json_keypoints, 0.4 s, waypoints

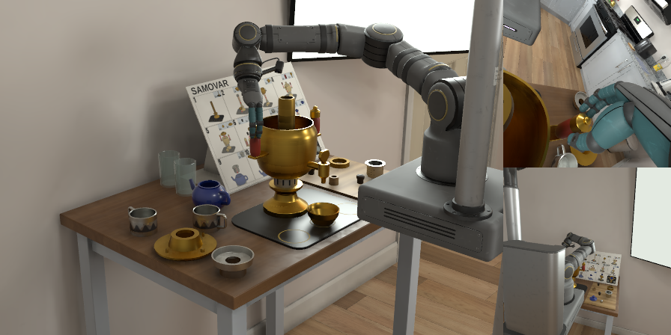R 443 209 235, 0 0 -100, -72 70 1, 34, tips 13 16 104, 20 63 105, 5 62 105. Base. Camera -634 1365 730, 64 -68 -35, -73 -68 -1
{"arm": {"points": [443.6, 208.0, 355.1, 462.4, 189.8, 234.9, 423.8, 227.2, 235.2], "thumb": [12.6, 16.1, 104.4], "index": [20.2, 62.6, 105.3], "middle": [5.2, 62.2, 105.4]}, "base": [0.0, 0.0, 0.000]}

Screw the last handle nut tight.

{"arm": {"points": [443.0, 208.7, 355.1, 457.8, 194.7, 235.2, 428.7, 222.7, 235.1], "thumb": [12.7, 25.1, 104.4], "index": [20.2, 54.9, 105.3], "middle": [5.2, 54.9, 105.4]}}
